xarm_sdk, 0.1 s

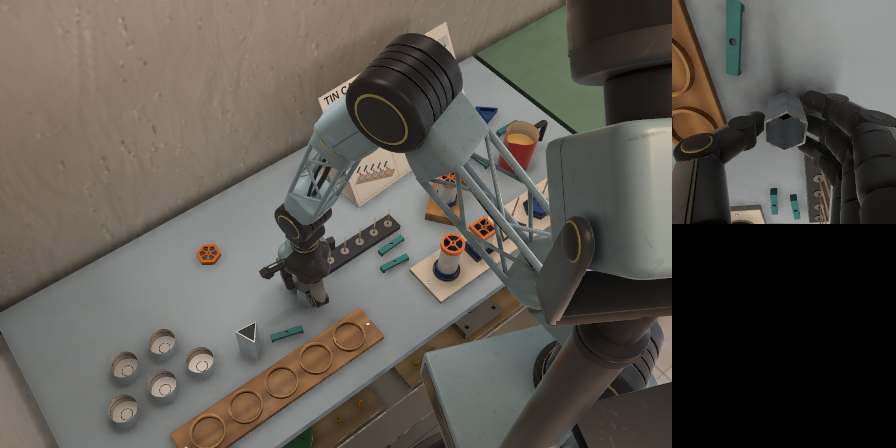R 491 367 52, 0 0 -100, 97 23 0, 39, tips 0 -31 176, 30 28 177, 0 31 178, -30 28 177. Base. Camera -252 494 1349, 56 -14 -81, -25 -97 0
arm.set_servo_cartesian([490.8, 367.2, 52.5, 179.9, 0.0, 103.0])
arm.set_gripper_position(220)
arm.move_thumb(0.0, -31.3, 175.5)
arm.move_index(30.3, 28.1, 177.4)
arm.move_middle(0.0, 31.3, 178.2)
arm.move_ring(-30.3, 27.9, 177.4)
base.move(0.0, 0.0, 0.0)

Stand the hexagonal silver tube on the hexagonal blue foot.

arm.set_servo_cartesian([492.6, 361.9, 71.2, 179.9, 0.0, 103.0])
arm.set_gripper_position(137)
arm.move_thumb(0.0, -27.8, 174.8)
arm.move_index(30.3, 27.8, 177.4)
arm.move_middle(0.0, 26.6, 177.3)
arm.move_ring(-30.3, 27.7, 177.5)
base.move(0.1, 0.0, 0.0)
